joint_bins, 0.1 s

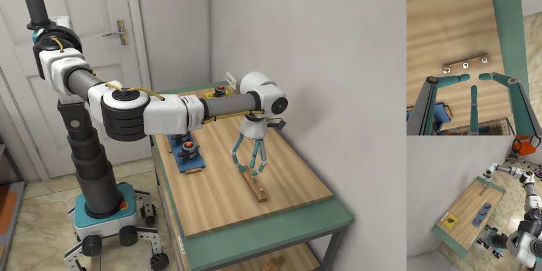R joints 87 69 -90 75 -91 85 -39, 551 -480 122, -1 0 -100, -71 -71 0, 24, tips 0 -18 199, 16 10 199, -16 9 200. Torso joints 339. Base. Camera 211 -1129 782, 22 78 -59, 96 -30 -3

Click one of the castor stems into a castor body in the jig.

125 125 127 118 129 125 121 35 128 128 128 128 128 128 128 128 128 128 128 128 128
